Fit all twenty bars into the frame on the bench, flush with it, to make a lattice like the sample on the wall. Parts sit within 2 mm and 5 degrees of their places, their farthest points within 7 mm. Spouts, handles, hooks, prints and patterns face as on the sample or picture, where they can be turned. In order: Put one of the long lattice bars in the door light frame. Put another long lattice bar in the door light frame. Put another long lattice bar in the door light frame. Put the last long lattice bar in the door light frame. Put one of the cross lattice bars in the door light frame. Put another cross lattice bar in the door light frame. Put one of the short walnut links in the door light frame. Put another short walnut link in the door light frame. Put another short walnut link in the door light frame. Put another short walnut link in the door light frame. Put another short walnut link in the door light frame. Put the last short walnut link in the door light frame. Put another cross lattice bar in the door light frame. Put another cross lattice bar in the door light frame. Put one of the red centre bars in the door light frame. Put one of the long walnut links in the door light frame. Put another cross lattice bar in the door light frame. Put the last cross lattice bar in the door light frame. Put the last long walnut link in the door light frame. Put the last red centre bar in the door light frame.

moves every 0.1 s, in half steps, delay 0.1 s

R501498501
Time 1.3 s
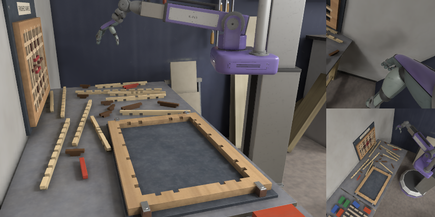C520 R424550662500600500400500506093t515490622i521603619m504605623r487605619l472601598e475503657

R501492501
R503480500e500482500
R503462500e500464500
R503448500e500450500
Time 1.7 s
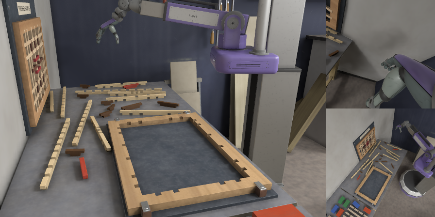C520 R424547662500600500400500506093t515490622i521603619m504605623r487605619l472601598e475502657

R501440501e497444500
R500438500e497442500
R500444500e499446499
R503454500e500456500
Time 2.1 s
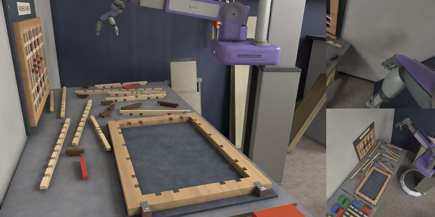C520 R423536662500600500400500506093t515490622i521603619m504605623r487605619l472601598e475491657

R503470500e501470501
hold
hold
hold
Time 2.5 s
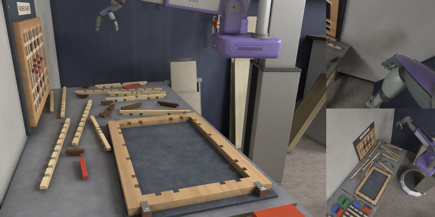C520 R424531662500600500400500506093t515490622i521603619m504605623r487605619l472601598e475484657

R501496501
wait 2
Rm500498500
Ri498500500m500480500r500490503l500497501
Ri496500500m500457492r500466500l501481506
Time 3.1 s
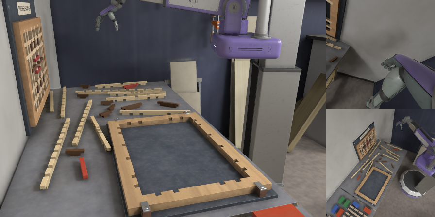C520 R424531662500600500400500506093t515490622i521603619m504603623r487605620l472601598e475484657

Ri495500499m502442473r502439482l505453501
Rm502456468r504440460l509439479
Rm502477478r505465464l509454470
Rr503488479l506479475
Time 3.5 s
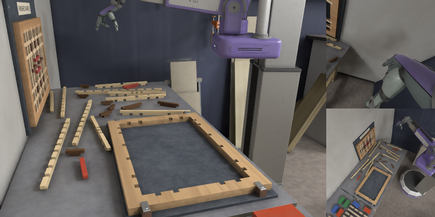C520 R424531662500600500400500506068t515490622i516603619m506542596r491538595l477544593e475484657

Rm500496493r500498491l503495489
Rt500501500i500499500r500498493l502498493
R498506487t500504500i500496501
R494520469500498500500t500508500i499494502
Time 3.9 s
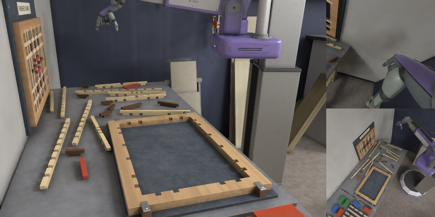C520 R424531662500600500400500506064t515491622i516603619m506537588r491532580l481533573e475484657

R487534445500494500500t500510500i499492502
R482544429500492500500t500511500i500493502
R480552415500492500500t500511500i500493502
R477556407499492501500t500511500i500493502
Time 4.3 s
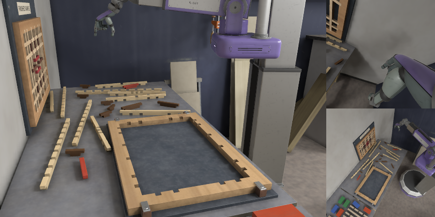C520 R420538650500600500400500502048t515503622i515594621m506537587r491532578l482532571e473489650

R477558401499492501500t500509500i500491501
R475558400499492501500t500507500i500490501
R477556401500492500500t500505500i500489501
R475556400500492500500t500504500i500489500
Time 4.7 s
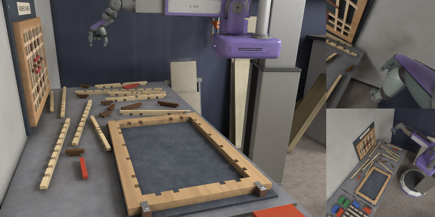C520 R415550631500600500400500497031t515513622i515583623m506537587r491532578l482532571e468499635

R475554400500492500500t500504500i500489500
R474552398499490501500t500505500
R475550400499490501500t500507500i500495500
R474548398499490501500t500507500i500495500
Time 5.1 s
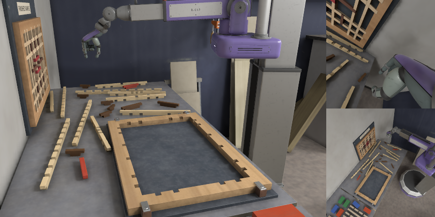C520 R409561610500600500400500491020t515519622i516571623m506537587r491532578l482532571e463508619

R475548400499492501500t500507500
R474546396499492501500t500504500
R475544397499492501500t500505500
R475542394499490501500t500505498i500494499m501499499r500500499l501500499
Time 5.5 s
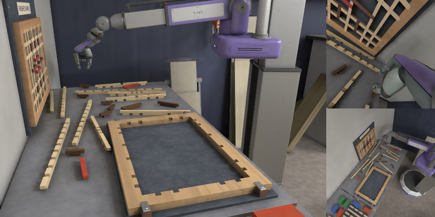C520 R404571590500600500401500485011t515526622i516567623m506537587r491532578l482532571e456517603

R475540394500490500500t500502500i499500500m501500500l501500500
R474538396500490500500
R472538394499490501500i500502500
R474538396499492501500
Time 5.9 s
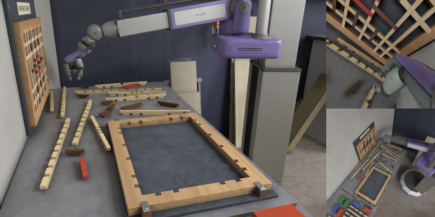C520 R398580568500600501402500478007t515529622i515566623m507536587r491532578l482532570e449525586

R475536403499492501500
R480530415497492500500
R487528439497494500500
R493528465
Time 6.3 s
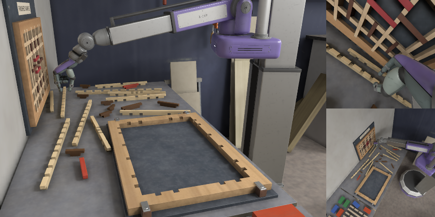C520 R393587550500600500404500473008t515529622i516566622m507537587r491532578l482532570e443532570

R498522484
hold
hold
R501496501
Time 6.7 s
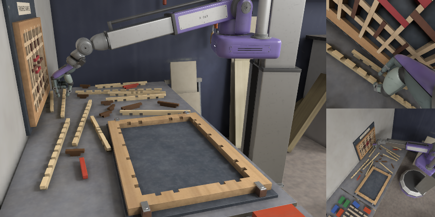C520 R392591546500600500404500472008t515529622i516566622m507537587r491532578l482532570e441536566

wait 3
R501494504
hold
R503494503
hold
